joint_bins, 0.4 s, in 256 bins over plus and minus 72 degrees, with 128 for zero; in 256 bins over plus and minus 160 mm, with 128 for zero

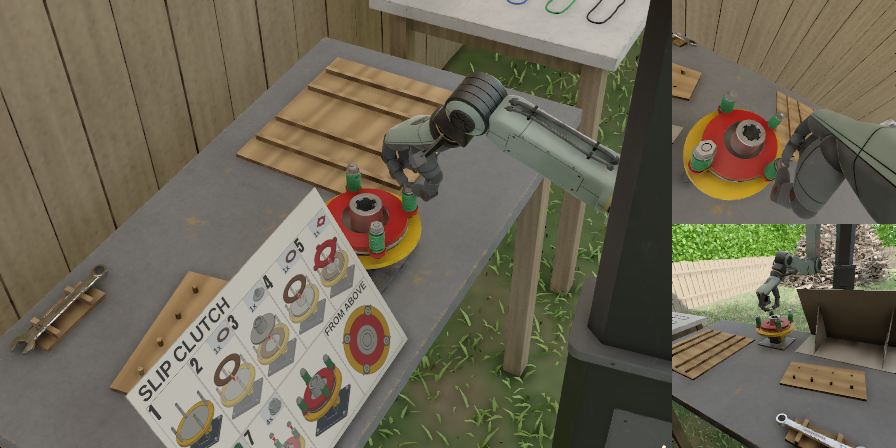R joints -77 -5 111 -12 -71 20, 208 443 143, -1 0 -100, 54 84 -1, 6, tips 22 37 129, 24 72 131, 8 53 77, -13 52 68. Torso joints 833. Base. Camera -866 82 1149, 66 31 -69, 37 -93 -6

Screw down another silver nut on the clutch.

113 135 121 98 106 185 0 128 128 127 128 128 128 128 129 127 128 128 128 128 128 128 128
